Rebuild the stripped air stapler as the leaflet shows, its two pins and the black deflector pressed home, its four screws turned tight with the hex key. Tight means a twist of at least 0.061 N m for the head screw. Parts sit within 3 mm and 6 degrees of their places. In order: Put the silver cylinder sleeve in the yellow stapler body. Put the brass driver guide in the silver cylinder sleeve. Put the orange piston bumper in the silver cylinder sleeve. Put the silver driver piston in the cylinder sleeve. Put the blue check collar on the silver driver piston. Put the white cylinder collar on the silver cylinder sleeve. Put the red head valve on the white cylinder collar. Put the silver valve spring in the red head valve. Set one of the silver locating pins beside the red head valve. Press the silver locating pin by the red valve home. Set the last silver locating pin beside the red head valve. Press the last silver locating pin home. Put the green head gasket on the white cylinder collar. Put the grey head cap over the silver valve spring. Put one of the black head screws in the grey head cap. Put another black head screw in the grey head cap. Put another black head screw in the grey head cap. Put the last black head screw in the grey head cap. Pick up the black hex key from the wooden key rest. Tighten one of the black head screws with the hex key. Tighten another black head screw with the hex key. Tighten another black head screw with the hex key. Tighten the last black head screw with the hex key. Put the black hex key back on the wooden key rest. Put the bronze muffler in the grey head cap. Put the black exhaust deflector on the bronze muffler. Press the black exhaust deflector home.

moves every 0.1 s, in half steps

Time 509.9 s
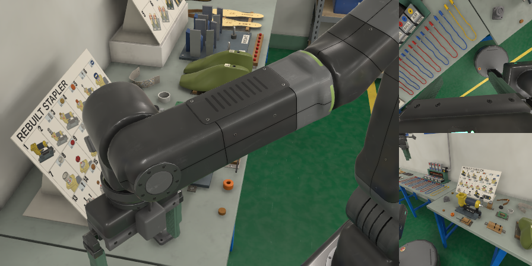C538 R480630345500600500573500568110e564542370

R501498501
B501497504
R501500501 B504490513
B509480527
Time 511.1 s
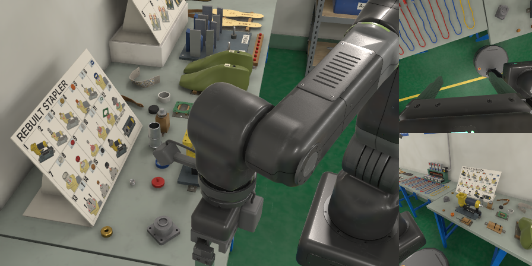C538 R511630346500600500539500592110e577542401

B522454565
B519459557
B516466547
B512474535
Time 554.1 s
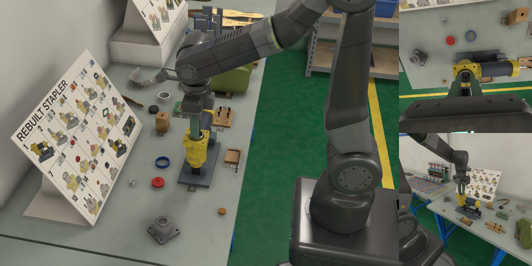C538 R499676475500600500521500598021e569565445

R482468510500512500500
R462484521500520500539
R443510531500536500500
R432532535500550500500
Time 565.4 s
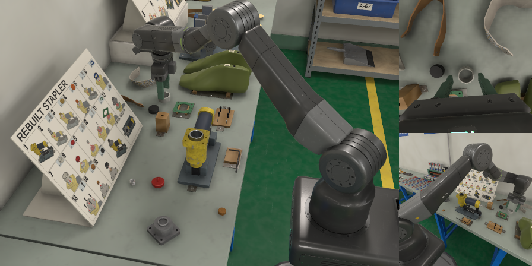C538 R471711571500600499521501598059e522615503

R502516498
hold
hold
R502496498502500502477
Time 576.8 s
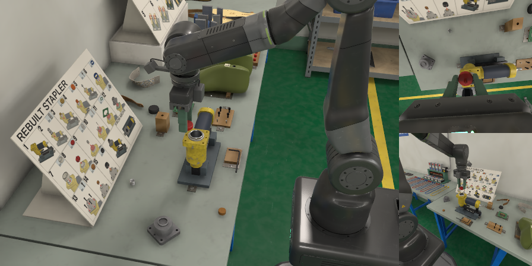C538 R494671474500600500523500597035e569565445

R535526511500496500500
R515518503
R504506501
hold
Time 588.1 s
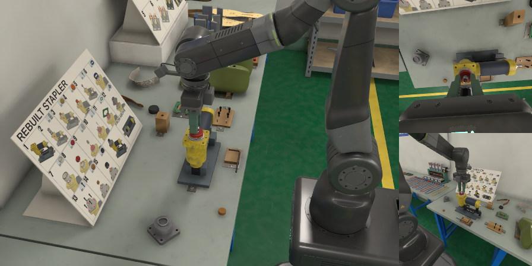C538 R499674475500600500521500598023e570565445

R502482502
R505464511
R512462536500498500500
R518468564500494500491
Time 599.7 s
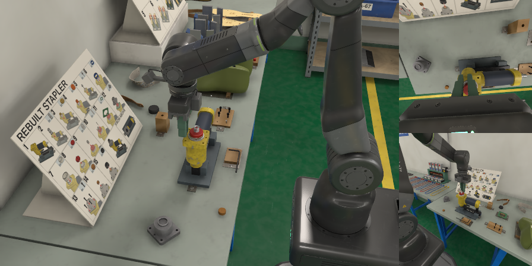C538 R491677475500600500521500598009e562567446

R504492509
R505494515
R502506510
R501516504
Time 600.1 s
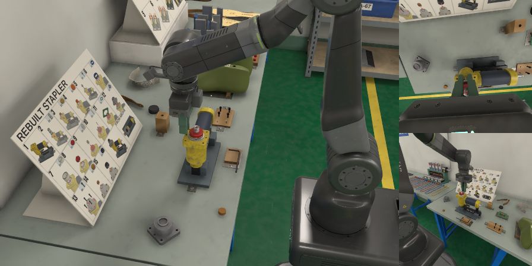C538 R492677477500600500521500598009e562567447

R502512500
hold
hold
R500500500500500500491
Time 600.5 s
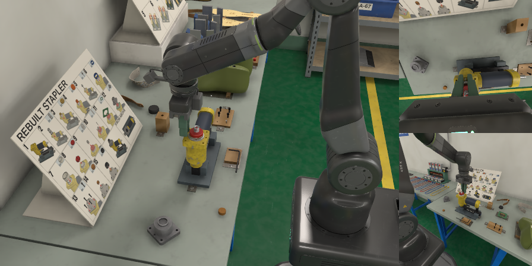C538 R492679477500600500521500598009e561567447

hold
hold
R502498500
hold
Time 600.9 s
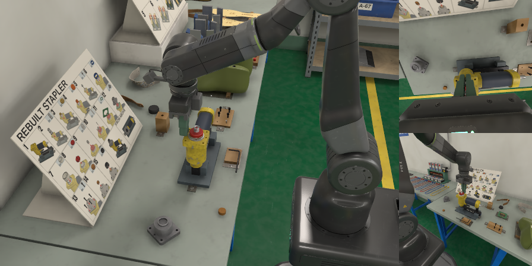C538 R491679477500600500521500598003e561567447

hold
hold
R502496500
hold
hold
R502496500500500500510
R502496500500500500508
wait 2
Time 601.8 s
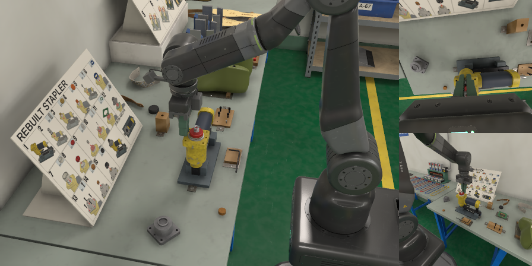C538 R491679477500600500521500598004e561567447

hold
hold
hold
hold
R502476500500502500500
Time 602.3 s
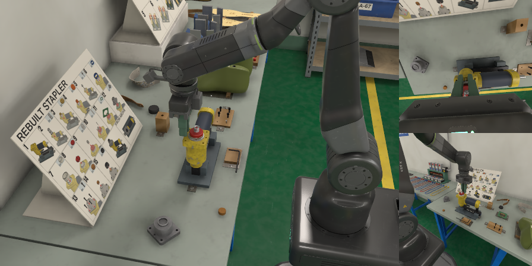C538 R491679477500600500521500598010e561567447

R505452505500506502500
R516440525500520502500
R529442547500536500503
R542462571500550498500
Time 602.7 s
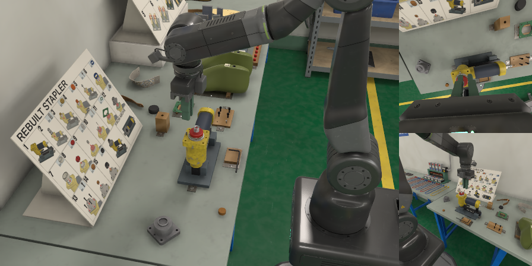C538 R495667482500600500536500593010e568565447

R552486587500560500500
R555506592500564500500
R555520592502562500500
R555534590502548500500
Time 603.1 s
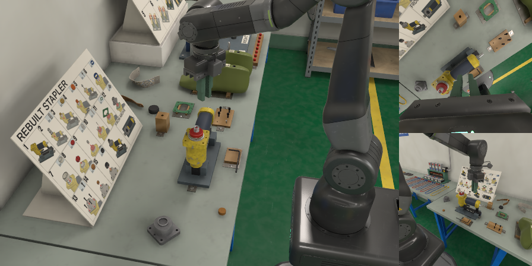C538 R506667502500600500575501567013e570565451

R554544587500534500500
R550554581500518498500
R546562578
R542570571
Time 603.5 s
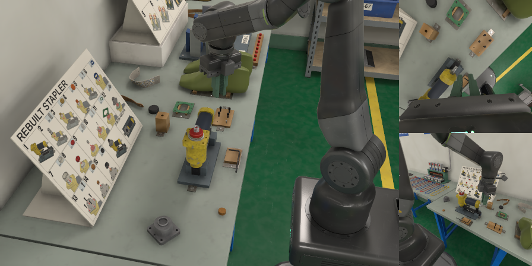C538 R517679521500600499584501554013e565568462

R538580563
R531588550
R523590538
R513576522
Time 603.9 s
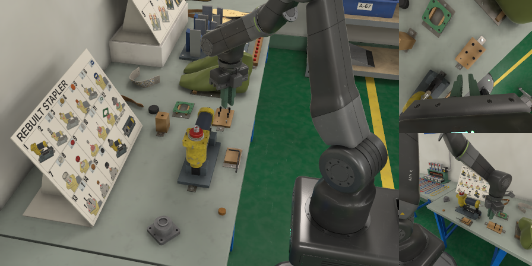C538 R524695532500600499584500554013e557574476

R508556507
R504528499502500502500
hold
hold
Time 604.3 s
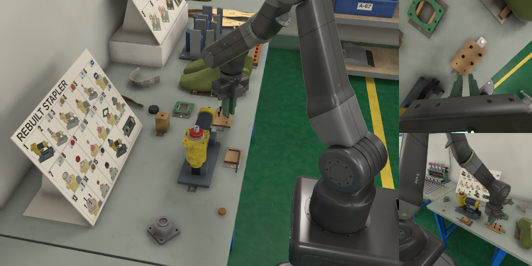C538 R525705534500600500584500554013e554577480

hold
R500500498
hold
hold
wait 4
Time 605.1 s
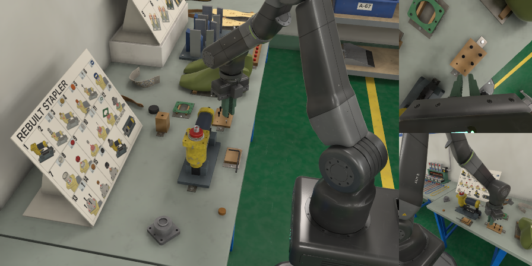C538 R525705534500600500584500554013e554577480

R502516498
R500534498
R500538498
R500532498
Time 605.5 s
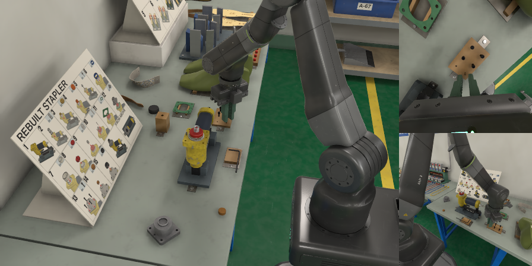C538 R525711534500600500584500554013e551580483

R502518498
hold
hold
R502498498500500500486
hold
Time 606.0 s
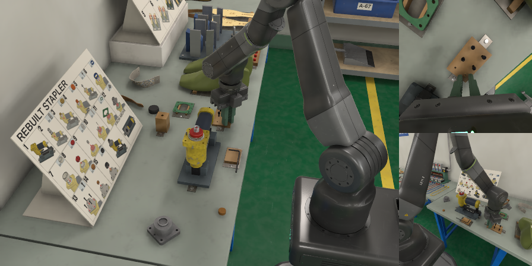C538 R525714534500600500584500554013e549581484

hold
hold
hold
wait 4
R499498496
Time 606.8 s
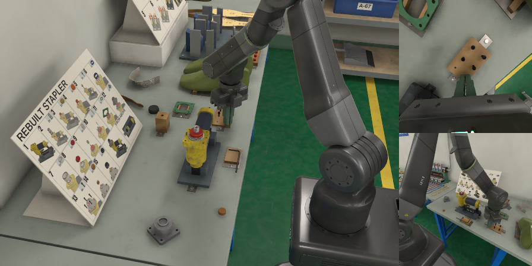C538 R525714534500600500584500554002e549581484

hold
hold
R502478498
R503460497
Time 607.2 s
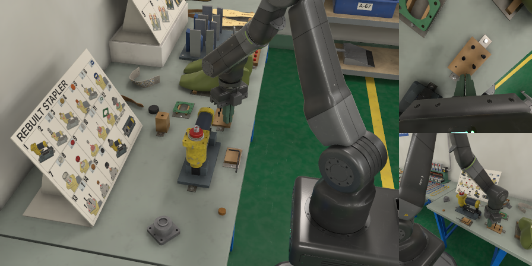C538 R524711534500600500584500554002e550580483

R513458493
R526462486
R538454467
R544446447
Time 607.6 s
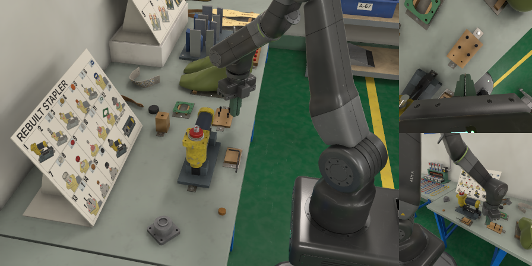C538 R531701529500600500584500554002e558574476

R534440431
R521440420
R507442412
R497446411
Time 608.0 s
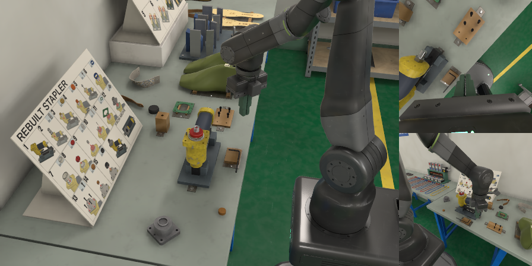C538 R534688511500600500584500554002e571566459

R489448410500494500500
R481450412498484500500
R471454412498468500500
R462460412498452498500
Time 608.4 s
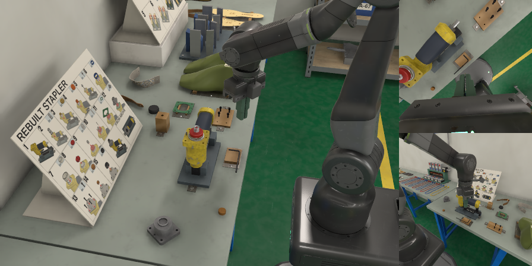C538 R530678492500600501573500568002e584563445

R453466414498440500500
R442472421498436500500
R430484431500440500500
R423498447500448500500
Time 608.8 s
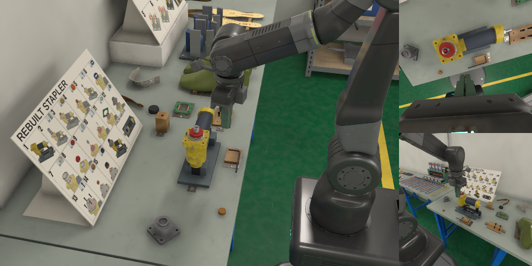C538 R517673475500600501536499593002e587563442

R432510472498462500500
R449516491498476500500
R473512500
R492504500
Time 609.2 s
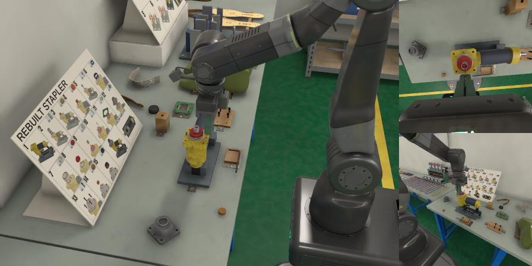C538 R508675473500600500522500598002e577563443

hold
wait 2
R500498500500498500500
hold
hold
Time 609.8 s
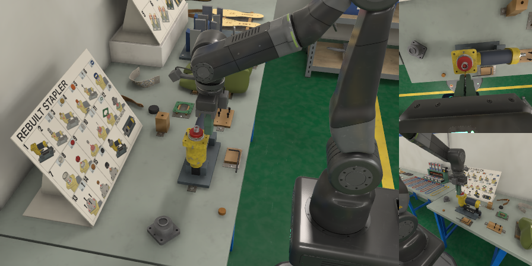C538 R507675473500600500521500598002e577563444

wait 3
R500506500
R500512500
R502514500
R502512500
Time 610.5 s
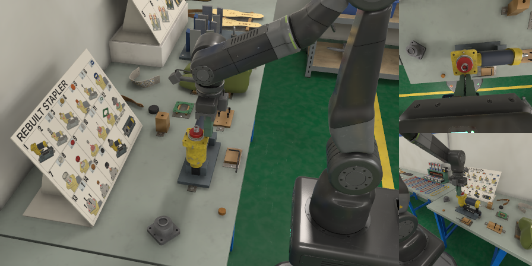C538 R507677473500600500521500598002e576564444

R502508500
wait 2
R502504500
R502506500
R502504498
R502500498500500500510
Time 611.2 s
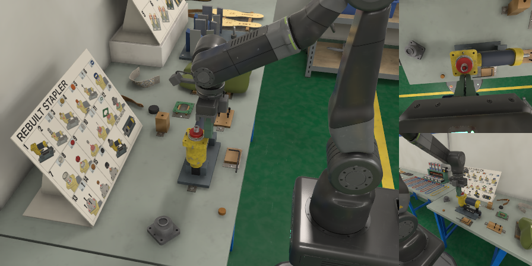C538 R507678473500600500521500598002e575564444

R502500500500500500508
hold
hold
R500496498
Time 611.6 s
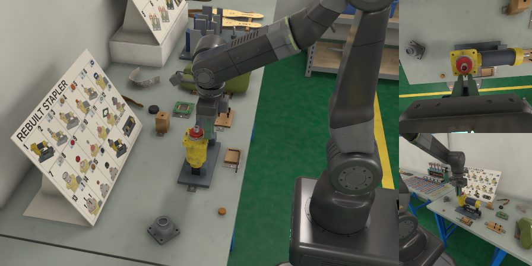C538 R508678473500600500521500598010e575564444

R500486498
R500478500
R501482496
R498494490
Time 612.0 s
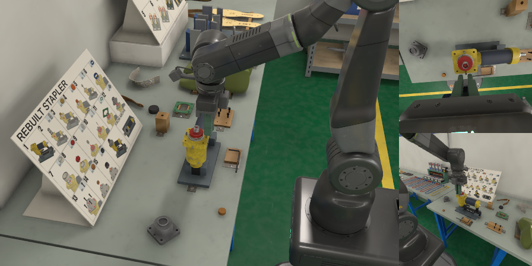C538 R507675472500600500521500598010e578563443

R497502488
R498506492
R501512496
R502518498
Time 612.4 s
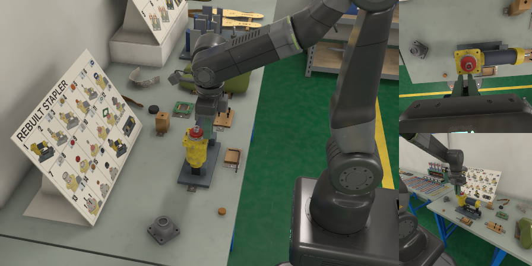C538 R507676471500600501521500598010e577563443

R502522500
R502526500
R500520500
R502520500
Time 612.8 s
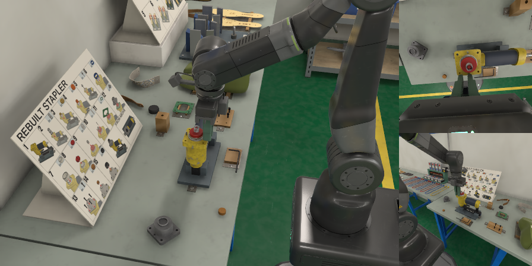C538 R507678471499600501521499598010e576563443

hold
hold
R502506500
R502494502
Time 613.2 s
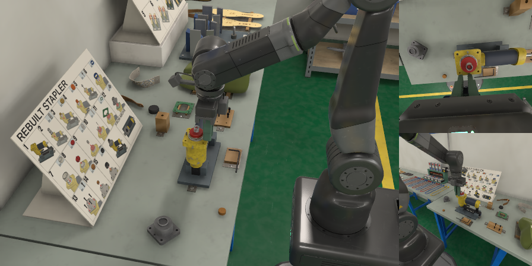C538 R507677471500600501521499598010e576564443

R504492509
R505494515
R502506510
R500516502
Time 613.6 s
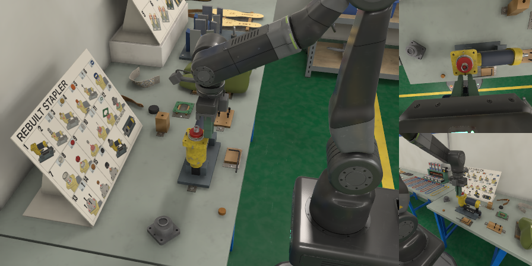C538 R507678473500600500521500598010e576564444

R502512500
hold
hold
R500500500500500500490
hold
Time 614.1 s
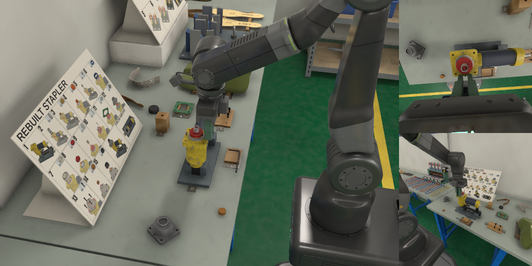C538 R508679473500600500521500598010e575564444

hold
hold
hold
hold
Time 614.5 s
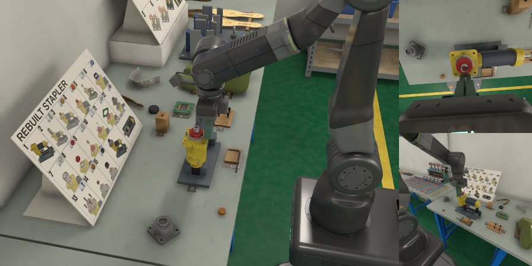C538 R507679473500600500521500598002e575564444

hold
hold
R500496500
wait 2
R500496500500500500510
